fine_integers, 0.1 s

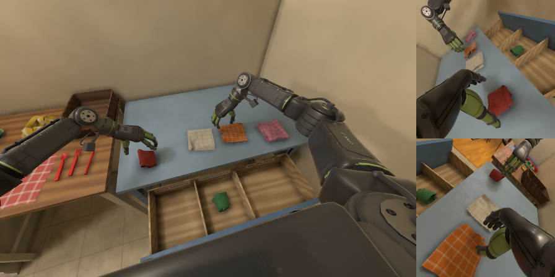R 554 -230 910, 1 -11 -99, -4 99 -11, 54, tips 15 13 124, 21 81 125, 4 81 125, -12 82 121, -27 84 109. L 498 169 917, -1 1 -100, 0 100 1, 96, tips 15 12 123, 21 -101 126, 4 -106 125, -12 -107 121, -27 -101 104. Base. Head -15 52. Camera 95 -20 1433, 59 -16 -79, -26 -97 0
55356,-22999,91031,-689,31315,-1790,5353,1511,1258,12443,2088,8123,12526,360,8098,12542,-1223,8189,12133,-2743,8381,10898,49763,16890,91730,19,-31317,-94,9600,1530,1219,12304,2115,-10123,12564,419,-10609,12514,-1248,-10681,12129,-2706,-10093,10403,0,0,0,-2632,9090

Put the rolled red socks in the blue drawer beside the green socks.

55645,-22912,90761,-708,31388,-1788,5379,1517,1235,12442,2085,8142,12527,363,8110,12542,-1220,8208,12135,-2749,8397,10896,50132,16861,91506,17,-31272,-86,9600,1527,1197,12228,2134,-10539,12370,422,-10628,12512,-1242,-10677,12133,-2778,-10414,10193,-78,0,0,-2646,9090
